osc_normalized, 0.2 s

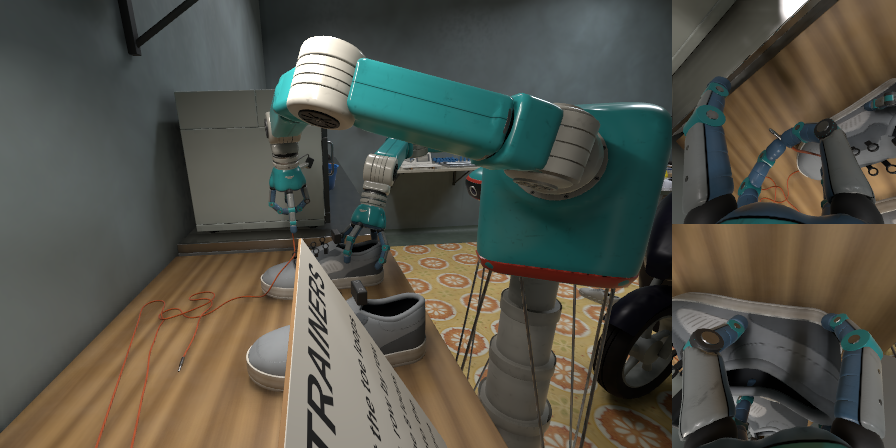R 370 172 53, 9 39 -92, -99 16 -3, 91, tips 0 -57 123, 59 0 124, 0 48 123, -54 0 123. L 557 169 144, 12 -19 -97, -78 -62 3, 0, tips 0 6 111, 75 0 122, 0 -7 111, -76 0 121. Base. Camera 100 817 364, 43 -85 -30, -89 -45 -3

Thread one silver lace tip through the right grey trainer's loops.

[0.000, 0.000, 0.000, 0.000, 0.000, 0.000, -0.21, 0.000, 0.000, 0.000, 0.000, 0.000, 0.000, 0.000, 0.000, 0.000, 0.000, 0.000, 0.000, 0.065, -0.081, 0.247, -0.078, -0.268, 0.076, 1.00, 0.000, 0.000, 0.000, 0.000, 0.000, 0.000, 0.000, 0.000, 0.000, 0.000, 0.000, 0.000, 0.000, 0.000, 0.000]
